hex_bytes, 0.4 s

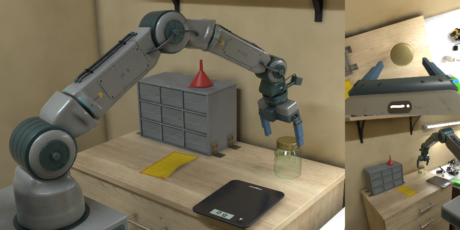R 303 527 1371, 22 96 17, 61 0 -79, 110. Camera 656, -1 31 95, 100 4 0

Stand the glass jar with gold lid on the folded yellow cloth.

8247FAA45800800800000
